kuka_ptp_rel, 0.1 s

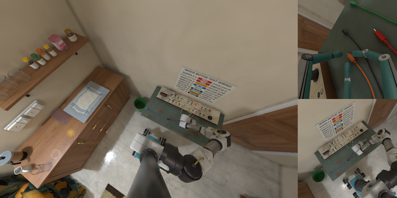R joints 66 37 -130 97 40 -97 -11, 464 -426 798, 13 -81 -57, -9 57 -82, 26, tips 0 -20 199, 17 10 199, -17 10 199. Torso joints 489. Base. Camera 30 20 1992, 37 20 -91, 46 -89 0

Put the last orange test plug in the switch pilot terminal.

PTP_REL {A1 -1.02, A2 -0.15, A3 0.78, A4 -1.51, A5 -0.59, A6 0.54, A7 -0.73}
GRIP(26.4)
